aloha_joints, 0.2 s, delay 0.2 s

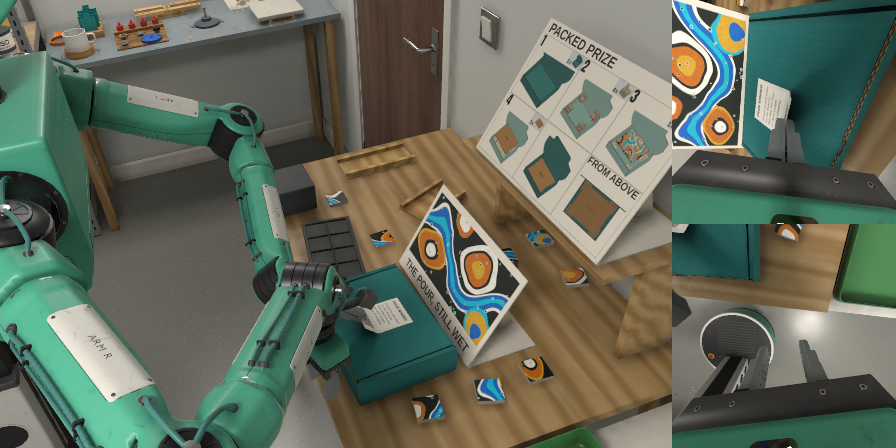R joints 75 69 -96 126 73 -77 43, 432 -322 190, 1 0 -100, 29 -96 1, 40. L joints 66 0 -108 88 20 -83 18, 564 -118 93, 70 2 -71, -71 -3 -70, 0. Torso joints 790. Base. Camera 296 -968 1020, 21 76 -62, 94 -33 -7
[1.147, -0.004, -1.886, 1.535, 0.356, -1.452, 0.312, 0.00, 1.308, 1.212, -1.672, 2.204, 1.270, -1.345, 0.743, 0.36, 0.790, 0.000, 0.000, 0.000]

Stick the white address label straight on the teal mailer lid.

[1.148, -0.004, -1.886, 1.535, 0.357, -1.453, 0.311, 0.20, 1.308, 1.212, -1.672, 2.204, 1.270, -1.345, 0.743, 0.36, 0.790, 0.000, 0.000, 0.000]
